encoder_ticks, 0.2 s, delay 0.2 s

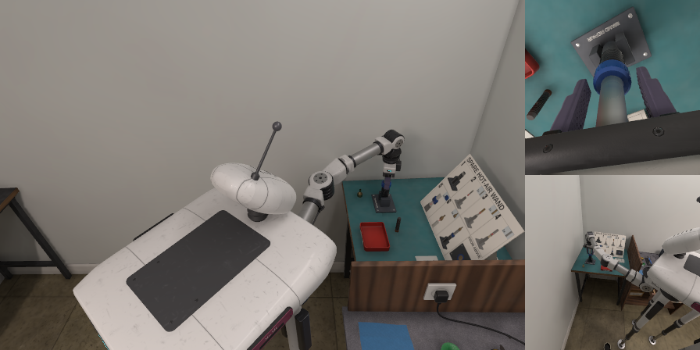R joints -23 100 87 44 85 99 -138, 923 10 131, 0 0 -100, 89 45 0, 54. Torso joints 509. Base. Camera -225 -500 1154, 51 60 -62, 70 -71 -11
1783,3188,3038,2549,3014,3177,477,54,509,0,0,2048

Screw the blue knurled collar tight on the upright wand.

1783,3189,3037,2549,3014,3177,476,14,509,0,0,2048
